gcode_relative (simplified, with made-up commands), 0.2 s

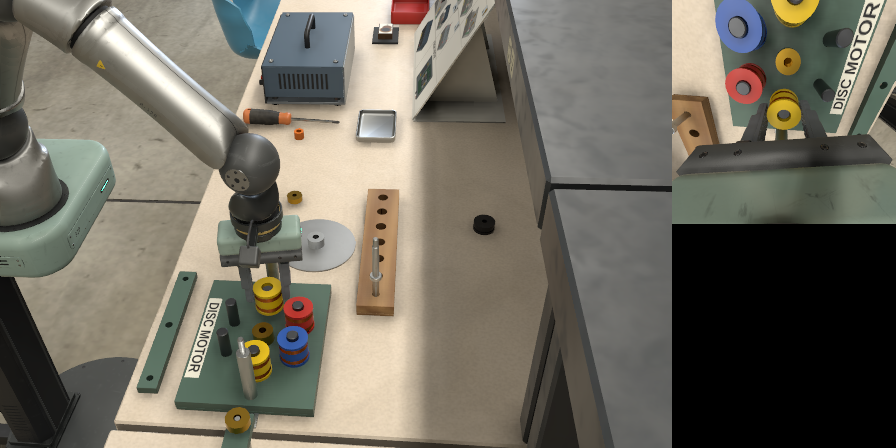R 527 -218 59, 0 0 -100, -98 -17 0, 41. Camera 726 -932 782, -10 76 -64, 99 10 -4

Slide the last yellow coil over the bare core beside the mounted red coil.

G91 G1 X-0.1 Y-0.1 Z-4.7 A0.0 B0.0 C0.0 S30.8
